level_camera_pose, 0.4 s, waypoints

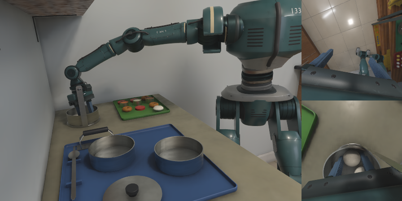R -314 358 936, 18 98 -10, -48 0 -88, 49. L 753 147 493, 0 100 0, -98 0 20, 110. Base. Camera 388, -2 30 95, 100 7 0
R422589484518598490452500412049 L688537373500600500402500520110 B500500500

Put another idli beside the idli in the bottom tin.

R421590484518598490452500412064
